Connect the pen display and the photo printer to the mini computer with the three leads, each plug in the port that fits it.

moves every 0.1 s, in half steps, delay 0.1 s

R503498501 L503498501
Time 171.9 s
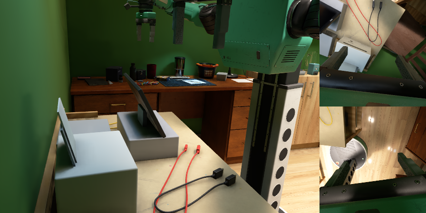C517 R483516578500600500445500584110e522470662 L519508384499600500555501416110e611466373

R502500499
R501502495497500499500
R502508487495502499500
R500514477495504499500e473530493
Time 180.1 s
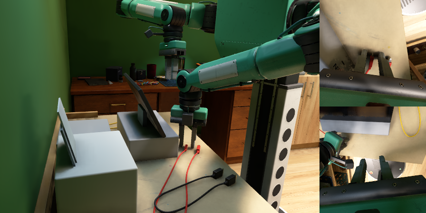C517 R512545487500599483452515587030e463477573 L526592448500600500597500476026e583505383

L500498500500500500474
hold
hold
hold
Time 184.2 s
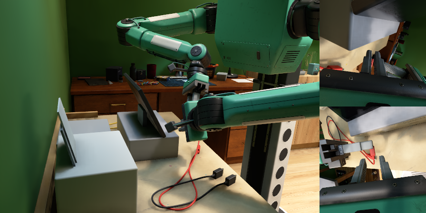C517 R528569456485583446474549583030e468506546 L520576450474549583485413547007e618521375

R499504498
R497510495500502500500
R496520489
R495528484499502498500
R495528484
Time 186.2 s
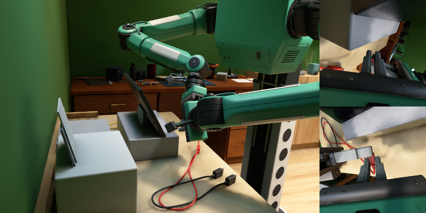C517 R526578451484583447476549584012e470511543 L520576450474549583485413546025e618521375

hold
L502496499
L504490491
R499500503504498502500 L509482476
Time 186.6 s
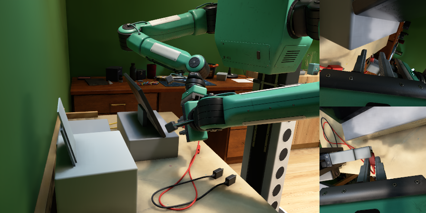C517 R526578451484583447476549584012e470511543 L521575449474549583485413546028e619520375

R497504502510498506500 L515474459497500499500
R494512501521500509500 L516472447491502496500
R489522504535500512500 L511476443481506490500
R487526505545500513500 L507484445469510483500e474440487
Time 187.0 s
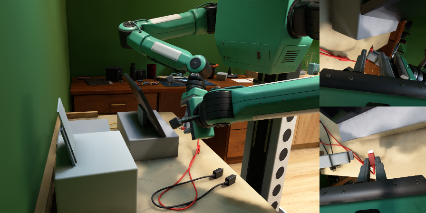C517 R524581451479589460473534590012e472507535 L523570438477556580483417553028e623514372

R488526507547502514500 L502492448461512476500
R490522506540502514500 L498496457461510476500
R491514505528502509500 L499498470471506482500
R493506504516502504500 L501498486483504491500
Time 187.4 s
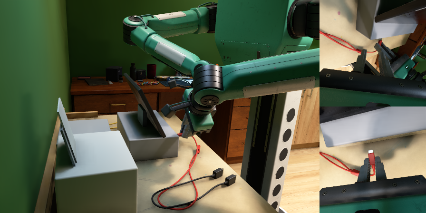C517 R522586451471595488472503596012e478504522 L523570428492576564476436573028e615502371

R492502502
R494500501501500502500
hold
hold
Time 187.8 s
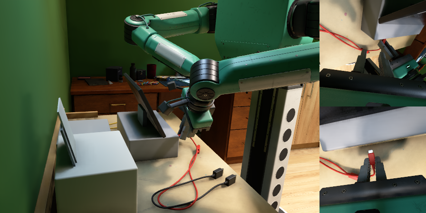C517 R520587451470595492473500596012e479503521 L524570428494578562476439575028e614501371

hold
R497496502 L490486499496500498472
R494496501 L478474494493502495500
R492498502 L461456488484504493500
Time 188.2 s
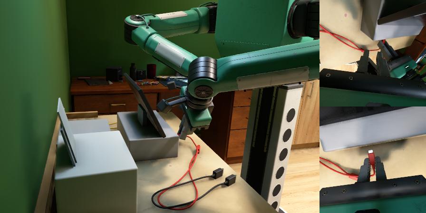C517 R520586451470595492473500596012e479503521 L521567427496580560475441577000e611500371

R493498504 L448446486478504490500
L446456499470504485500
R499498503 L455478514467504480500
L480514530472504479500
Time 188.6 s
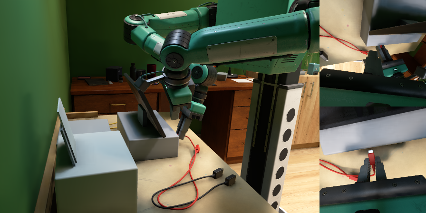C517 R519586451470595491473500596012e478503522 L510559426507590543472460588000e594491376

L502544540478504482500
L513558534486502487500
L513556523492500493500
L509544511e486516508
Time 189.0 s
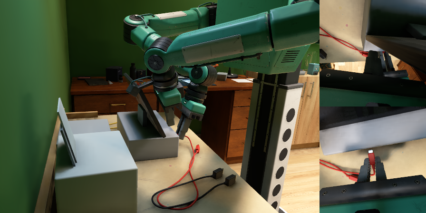C517 R519586451470595491473500596012e478503522 L512570433517593532470474592000e585493380

L503530505
L499516503
L501508502
hold
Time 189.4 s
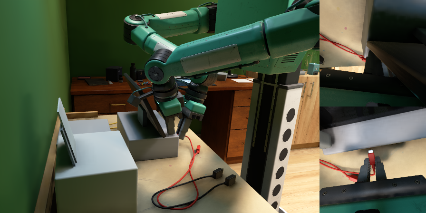C517 R519586451470595491473500596012e478503522 L512574433517593532470474592000e584494381

hold
R498500501501500502500 L502508503
R498500501
R493500500 L502510503
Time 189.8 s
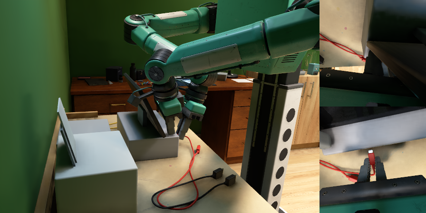C517 R519587451469595492473499596012e479503521 L512574433517593532470474592000e584494381

R487500498
R487498498 L502512503
R485500497
hold
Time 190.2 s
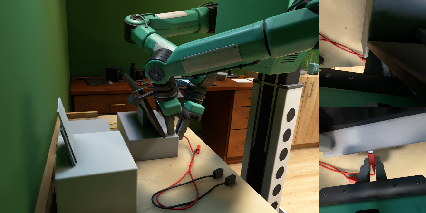C517 R517586451470595492472499596012e478503522 L512574433516594531470474592000e584494381

hold
hold
R485500497
R479500496
R476500495
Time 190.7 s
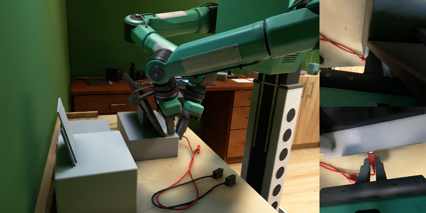C517 R517586451471595492472499596012e478503522 L512574433516594531470474592000e584494381

R474500494
hold
hold
R490500499
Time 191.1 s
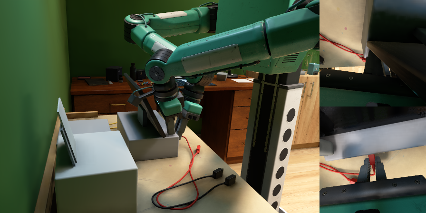C517 R516586450472596492472499596012e478503523 L512574433516594531470474592000e584494381

R499500503
R502500503
hold
hold
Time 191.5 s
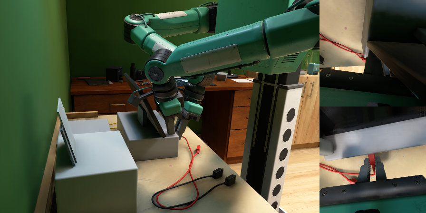C517 R516586450469595492473500596012e478503522 L512574433517593532470474592000e584494381

hold
R501500502500500500513
hold
hold
hold
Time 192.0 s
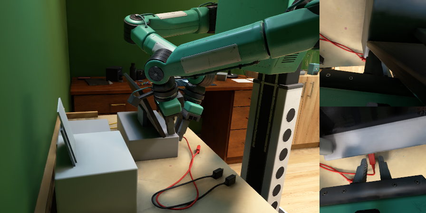C517 R516587450469595492473499596025e478503522 L512574433517593531470474592000e584494381

R499496503
R501490502 L502504503
R504478502 L502492503
R503454505500506500500 L502468503
R497430511500514500500 L504444502500498500500
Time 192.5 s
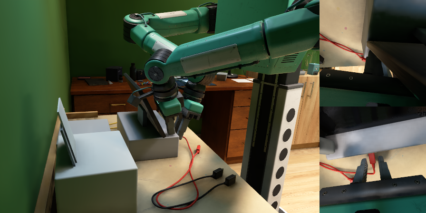C517 R517583450470595492473499596025e478500522 L512573433517593532470474592000e584493381

R482416517499530498500 L505440497499490498500
R467412523500546496540 L507446489499478494540
R453410527500560493540 L509452479497462490540
R445406529499568494540 L513460470496448489540
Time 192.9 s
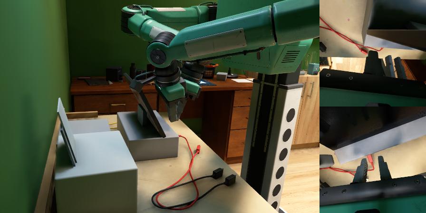C517 R512565454471596500500500600035e474491528 L513561431516593533459476588012e589486378

R445406529499570494540 L515470461495440487540e539474484
R450408529497570495540 L513480455496440486540e536480486
R449414527497570495525 L509490451499440487540
R445418525497572495500 L503500452501440486528
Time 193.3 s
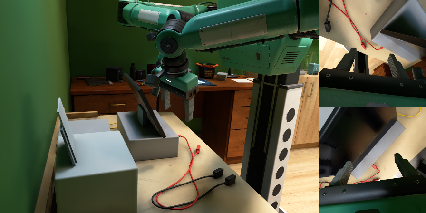C517 R500545460479597511550501586110e470483537 L515556422510593536423484562092e598482375

R446440522498570497500e491458533 L495514468501440486500
R447458517496568498500e495450528 L486520483500440488500
R445468513495570499500 L476528498501442490500
R444474511496572500500 L466536506501442490500
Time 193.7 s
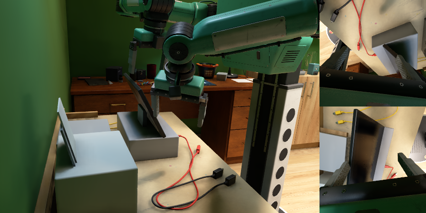C517 R488533464490598517588500548110e468475544 L513559415501592540402493521110e600484374

R446480510496570500500 L455542510499444491500
R447486505496568500500 L453544511500448493500
R448498493497570502500 L461534509501460495500
R451512480498570501500 L476520507501476497500
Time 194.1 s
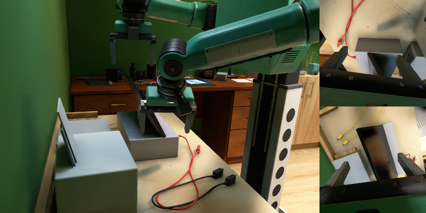C517 R476529465500598517600501496110e467475547 L504569417492591540402500480110e594487376

R457524465498570501500 L490510503500488500500
R460536459501568502500
R470554460501568502500
R480570465499566503500
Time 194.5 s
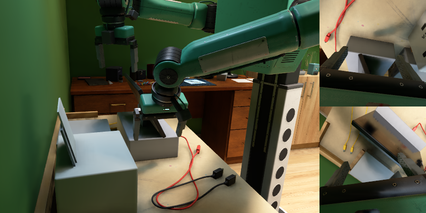C517 R466536457509598516584501446110e469480540 L501571417489591539404500472110e593488376

R495586475497560502500
R506598483497556502500
R514604488497554502500
R515598489496550500500 L501498502
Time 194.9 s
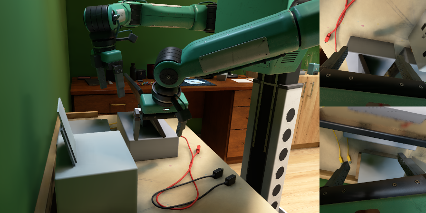C517 R465556451513599510551501414110e469492538 L501571417489591539404500473110e593488376

R511574491497538499500
R507544496498524501500
R504518500498512501500
hold
